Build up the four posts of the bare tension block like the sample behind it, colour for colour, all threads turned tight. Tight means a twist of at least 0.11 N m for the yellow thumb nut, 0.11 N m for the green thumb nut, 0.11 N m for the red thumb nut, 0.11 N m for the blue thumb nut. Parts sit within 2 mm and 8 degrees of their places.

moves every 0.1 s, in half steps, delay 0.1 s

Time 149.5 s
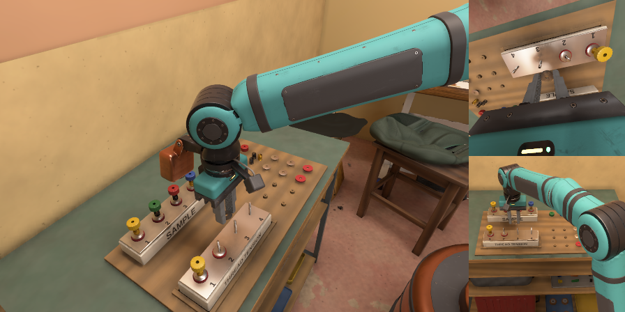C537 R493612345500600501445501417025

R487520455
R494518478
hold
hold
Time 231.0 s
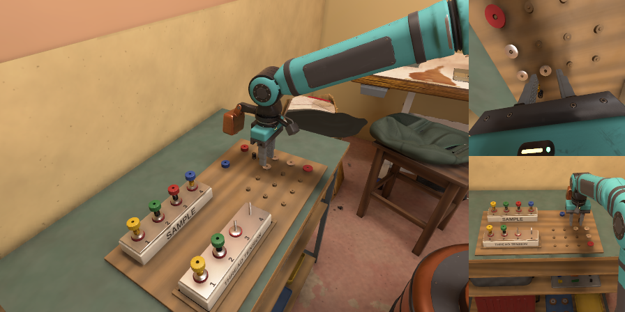C537 R521629416500600500445500417037

hold
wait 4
R500498496
hold
hold
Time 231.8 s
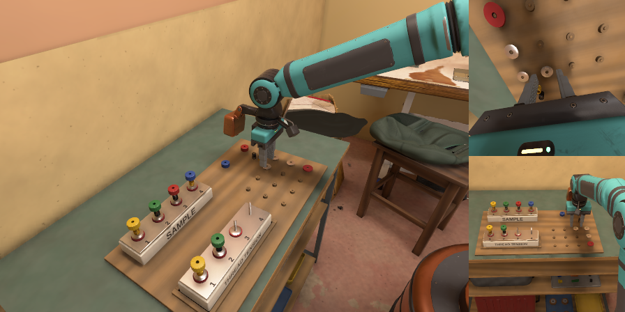C537 R522631416500600500445500417037

hold
hold
R501508498
R501520498
R501528498
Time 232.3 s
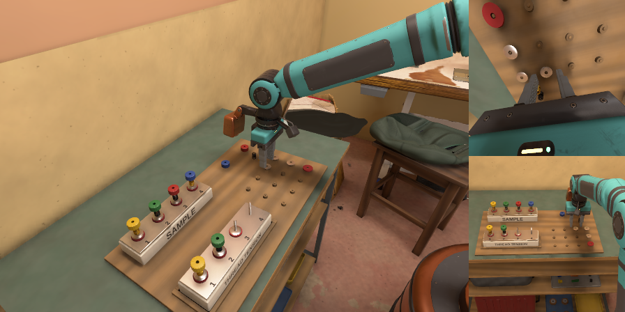C537 R521631415500600500445500417037

R501526498
R503516499
hold
hold
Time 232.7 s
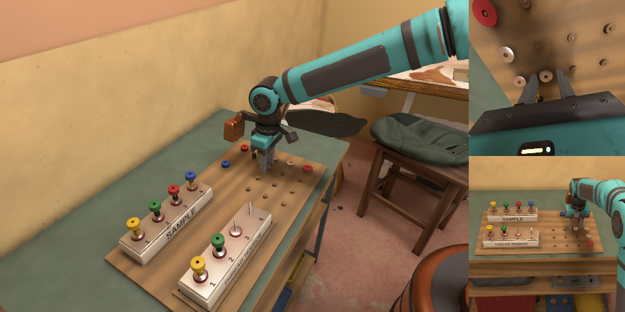C537 R521635415500600500445500417037

R501498498500500500463
hold
hold
hold
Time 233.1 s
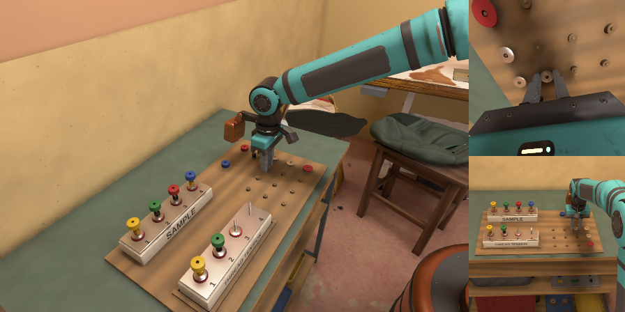C537 R522635415500600500445500417025

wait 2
R500474496
R497452488
R488430462
R477424431
R467432401
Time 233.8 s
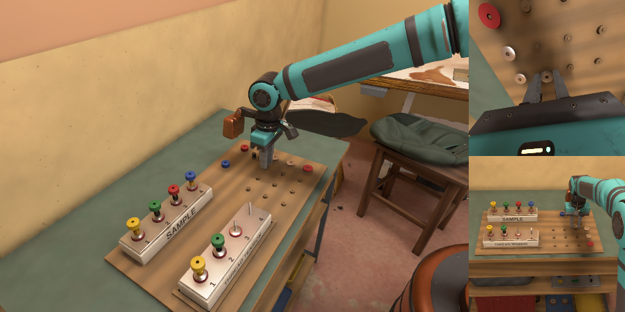C537 R521630414500600500445500417025

R459440382
R457450373
R456452370
R457454368
